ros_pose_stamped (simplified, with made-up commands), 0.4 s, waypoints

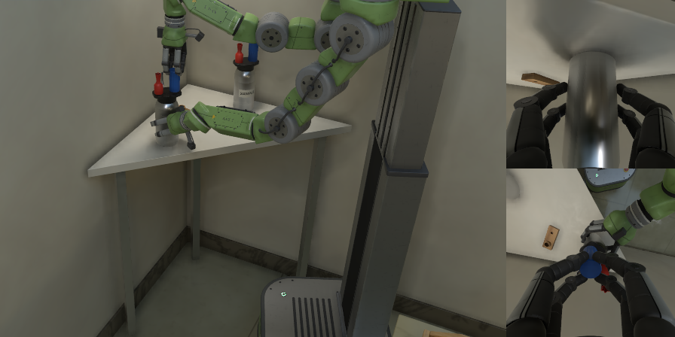R 551 -259 1079, 1 0 -100, 15 99 0, 4, tips 19 -9 145, 18 11 145, -18 13 146, -18 -12 146. L 573 -249 884, 48 -69 -54, 82 58 0, 67, tips 18 43 146, 18 -40 147, -18 -39 147, -18 43 147. Base. Camera 359 1517 1942, -3 -82 -57, -100 0 6
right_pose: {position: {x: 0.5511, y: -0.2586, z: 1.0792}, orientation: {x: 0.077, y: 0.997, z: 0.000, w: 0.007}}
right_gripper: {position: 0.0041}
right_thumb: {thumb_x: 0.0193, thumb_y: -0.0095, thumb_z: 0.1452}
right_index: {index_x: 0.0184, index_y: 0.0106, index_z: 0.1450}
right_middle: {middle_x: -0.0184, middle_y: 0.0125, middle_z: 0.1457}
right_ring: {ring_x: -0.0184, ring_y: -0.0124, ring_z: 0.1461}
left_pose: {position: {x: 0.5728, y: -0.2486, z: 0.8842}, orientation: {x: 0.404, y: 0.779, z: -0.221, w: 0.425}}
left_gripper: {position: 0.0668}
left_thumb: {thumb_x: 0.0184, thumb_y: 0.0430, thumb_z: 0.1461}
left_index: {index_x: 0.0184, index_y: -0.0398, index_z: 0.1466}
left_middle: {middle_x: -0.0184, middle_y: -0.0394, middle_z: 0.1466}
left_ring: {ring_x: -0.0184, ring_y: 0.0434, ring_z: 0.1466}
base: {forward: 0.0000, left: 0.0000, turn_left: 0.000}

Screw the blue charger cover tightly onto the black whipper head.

right_pose: {position: {x: 0.5507, y: -0.2586, z: 1.0803}, orientation: {x: 0.535, y: 0.845, z: 0.000, w: 0.005}}
right_gripper: {position: 0.0000}
right_thumb: {thumb_x: 0.0183, thumb_y: -0.0066, thumb_z: 0.1442}
right_index: {index_x: 0.0184, index_y: 0.0047, index_z: 0.1430}
right_middle: {middle_x: -0.0184, middle_y: 0.0047, middle_z: 0.1428}
right_ring: {ring_x: -0.0184, ring_y: -0.0034, ring_z: 0.1431}
left_pose: {position: {x: 0.5723, y: -0.2483, z: 0.8849}, orientation: {x: 0.403, y: 0.776, z: -0.224, w: 0.431}}
left_gripper: {position: 0.0526}
left_thumb: {thumb_x: 0.0184, thumb_y: 0.0248, thumb_z: 0.1444}
left_index: {index_x: 0.0174, index_y: -0.0098, index_z: 0.1396}
left_middle: {middle_x: -0.0194, middle_y: -0.0095, middle_z: 0.1396}
left_ring: {ring_x: -0.0184, ring_y: 0.0103, ring_z: 0.1396}
base: {forward: 0.0003, left: 0.0001, turn_left: 0.000}
